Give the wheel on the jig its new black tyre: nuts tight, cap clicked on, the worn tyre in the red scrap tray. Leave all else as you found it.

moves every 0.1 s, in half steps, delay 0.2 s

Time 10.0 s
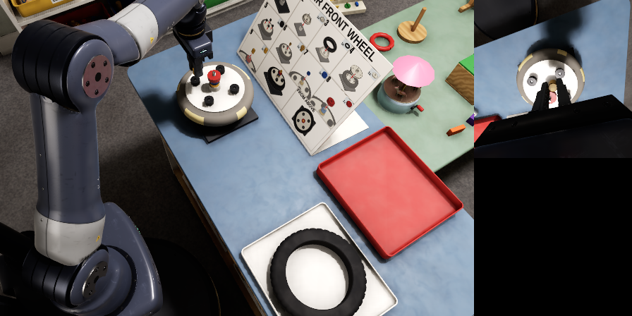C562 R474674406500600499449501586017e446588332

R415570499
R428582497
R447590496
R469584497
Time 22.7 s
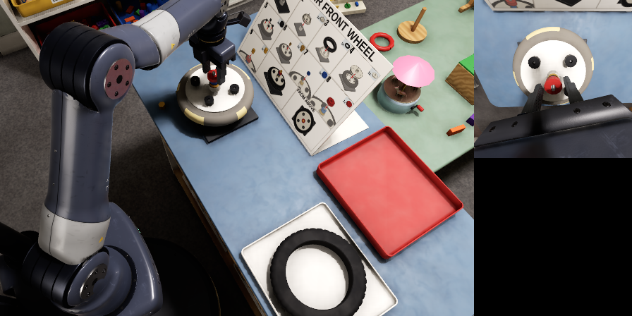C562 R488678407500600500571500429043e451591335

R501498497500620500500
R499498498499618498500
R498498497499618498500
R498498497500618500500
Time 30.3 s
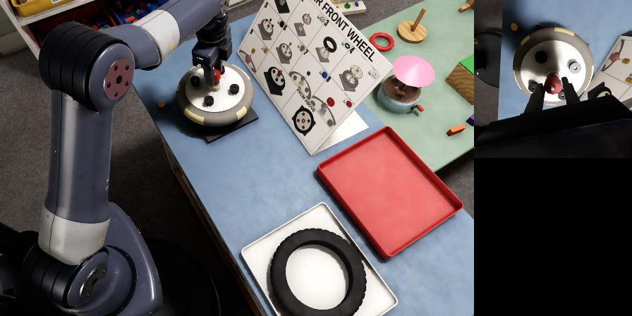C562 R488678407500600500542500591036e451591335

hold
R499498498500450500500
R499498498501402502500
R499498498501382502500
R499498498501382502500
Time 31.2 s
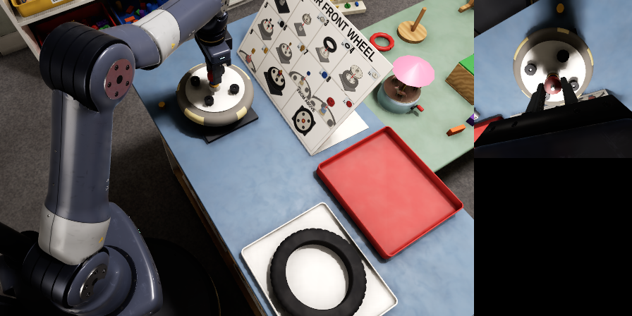C562 R488677407500600500458500591032e451591335

R499498498501378502500
R501496497502382503500
R501496497502380503500
R501496497502380503500
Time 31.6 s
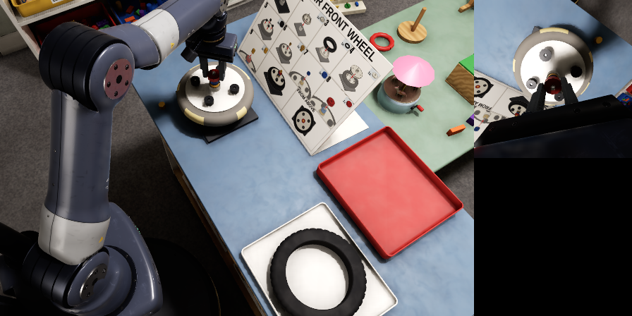C562 R488677407501600500401501514032e451591335

R501496497501382502500
R501496497501380502500
R501496497501380502500
R501496497501380502500
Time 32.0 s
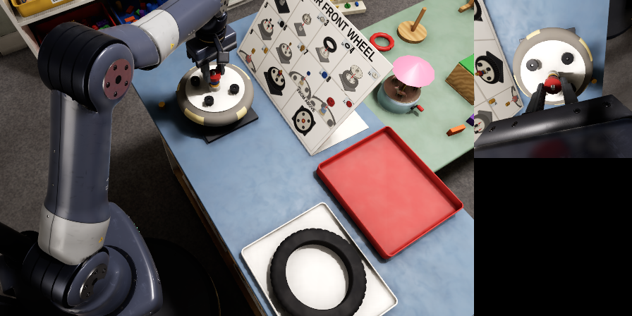C562 R488677407501600500420501440032e451591335

R501496497500380500500
R501496497500380500500
R499496498500382500500
R499498498503388501500
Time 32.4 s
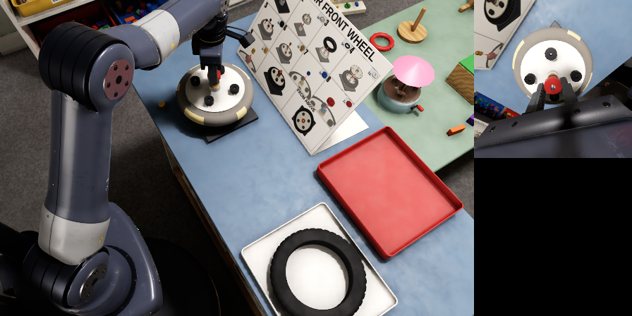C562 R488677407500600500509500400032e451591335

R499498498503430501500
R501498497500474500500
hold
hold
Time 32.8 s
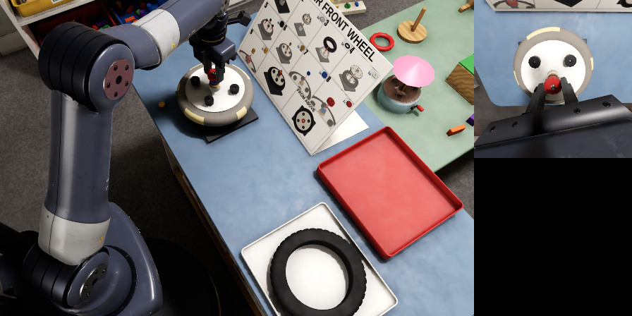C562 R488677407500600501573501432032e451591334

R499484498
R499468498
R501448497500504500500
R498434497500514500500
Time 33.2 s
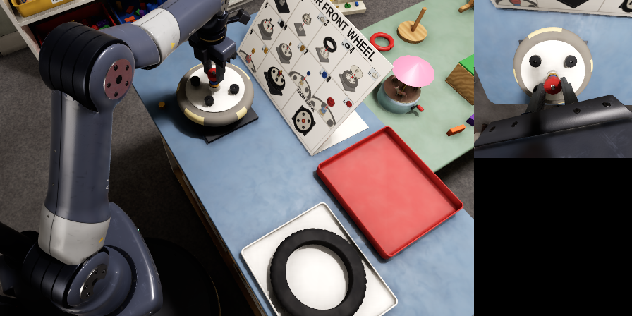C562 R488676407500600500574500433032e451591335

R488424493500540500500
R478422488500566500500
R463442481500580500500
R450462475500586500500
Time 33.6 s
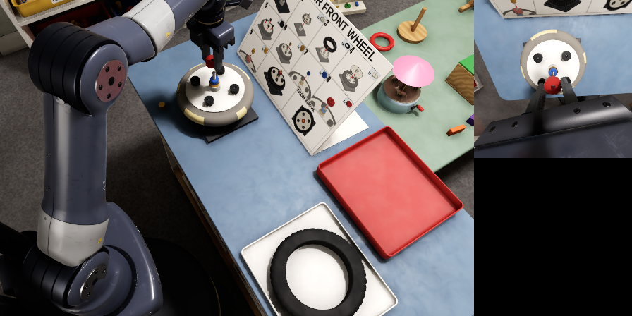C562 R487665406500600500568500427032e449588331

R441482472498590501500
R438496471498592501500
R441510472500590500500
R444522473500590500500
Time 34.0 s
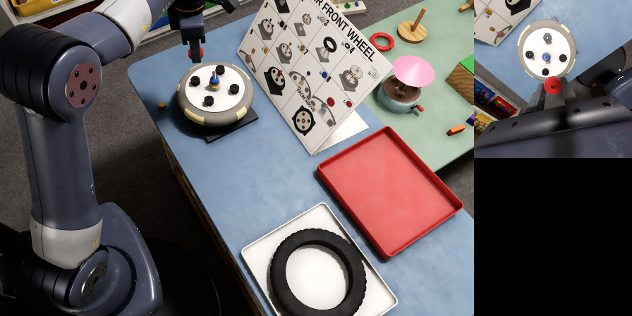C562 R477654402500600500505500400032e443583324

R451536477498590501500
R458546480498594501500
R467554483500592500500
R474560486500592500500
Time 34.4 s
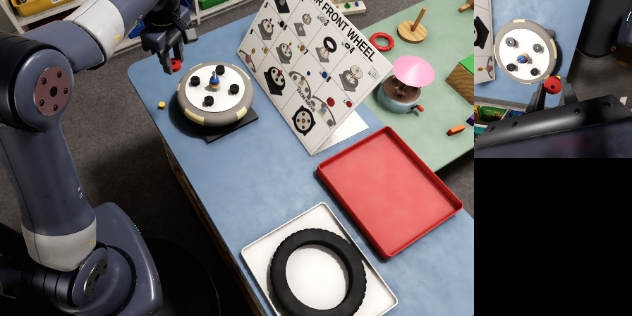C562 R466657397500600501449501414032e438579319

R482562490498592501500
R487564492500592500500
R491564494500590500500
R492566496500592500500
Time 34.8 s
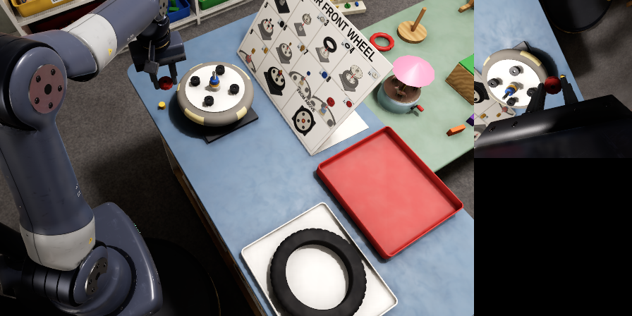C562 R459670394500600500406500467032e436579320

R495566496500592500500
R497566495500592500500
R499570496500588500500
R501572497500578500500
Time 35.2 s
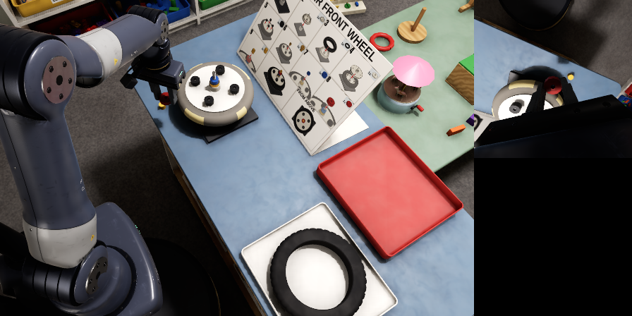C562 R457686394500600500409500541032e437582325

R499568498500556500500
R499556498502530499500
R501540497502512499500
R501524497500502500515
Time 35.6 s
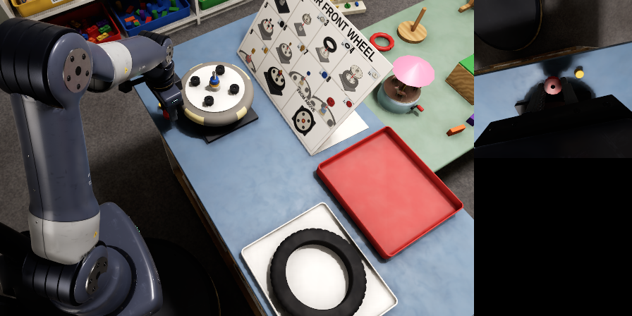C562 R457702394500600500445500583032e439587333

hold
hold
hold
hold
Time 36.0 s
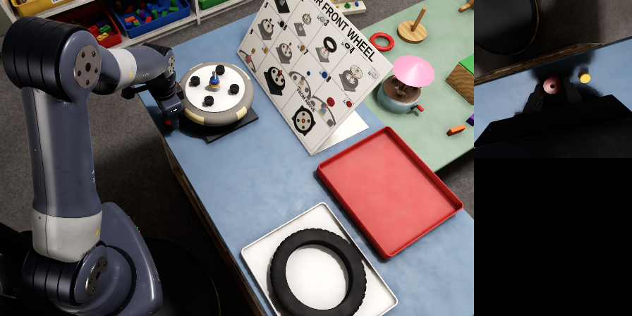C562 R457708394500600500449500586046e440589336

hold
R499486498
R502470499500500500489
R502444499
R504422499
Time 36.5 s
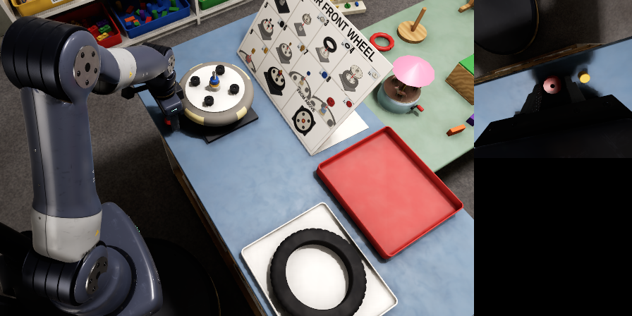C562 R457707394500600500449500586047e440589335

R515404505
R529398512
R548408519500500500500
R565418526
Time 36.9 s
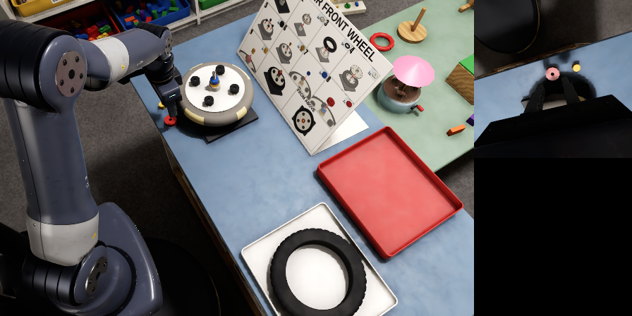C562 R457694394500600500449500586036e439583328

R579434532
R588442535
R583458531
R574474528
